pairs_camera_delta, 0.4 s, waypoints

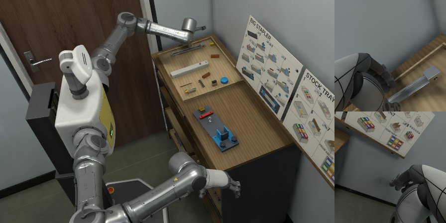R 182 286 1322, 13 68 72, 99 -15 -4, 104, tips 9 -10 133, 25 112 135, 7 113 135, -11 113 131. L 130 -407 2241, 13 68 72, 29 67 -68, 28, tips 15 -28 134, 25 -72 135, 7 -73 135, -11 -43 71. Base. Camera 1428, -13 -68 -72

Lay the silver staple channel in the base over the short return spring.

R: position x=+0 y=+0 z=+0 | L: position x=+10 y=+0 z=+20 rotation rx=-0.1 ry=-0.4 rz=-0.3 grip=+6 thumb thumb_x=-1 thumb_y=+3 thumb_z=+0 index index_x=+0 index_y=-4 index_z=+0 middle middle_x=+1 middle_y=-4 middle_z=+0 ring ring_x=+0 ring_y=-1 ring_z=+0 | base forward=+0 left=+0 turn_left=+0.0
